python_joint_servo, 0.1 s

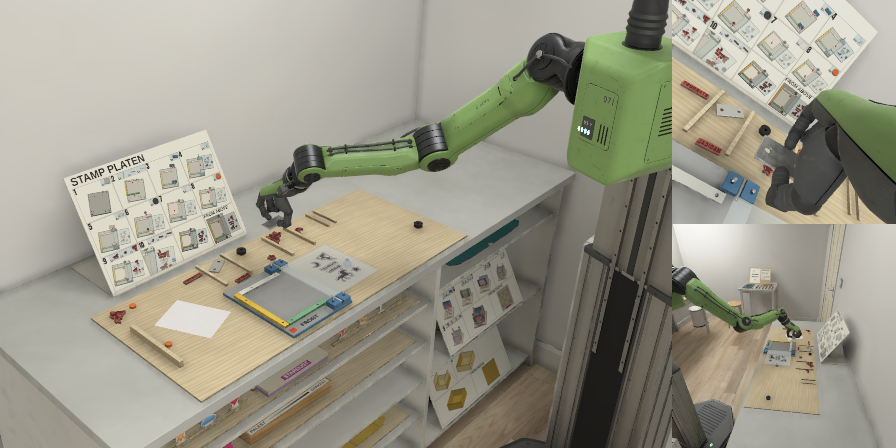R joints 24 37 62 -71 61, 515 -573 146, -2 -3 -100, 30 -95 2, 13, tips 18 27 107, 18 65 108, 6 46 63, -10 43 56. Torso joints 855. Base. Camera 1193 930 1067, -43 -76 -49, -88 48 2
arm.servo_j([0.413, 0.649, 1.075, -1.239, 1.063])
arm.gripper.move(0.013)
arm.move_thumb(0.018, 0.027, 0.107)
arm.move_index(0.018, 0.065, 0.108)
arm.move_middle(0.006, 0.046, 0.063)
arm.move_ring(-0.010, 0.043, 0.056)
torso.move(0.855)
base.move(0.000, 0.000, 0.000)

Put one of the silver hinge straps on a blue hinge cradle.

arm.servo_j([0.414, 0.650, 1.076, -1.241, 1.062])
arm.gripper.move(0.000)
arm.move_thumb(0.017, 0.038, 0.102)
arm.move_index(0.020, 0.053, 0.102)
arm.move_middle(0.006, 0.045, 0.063)
torso.move(0.850)
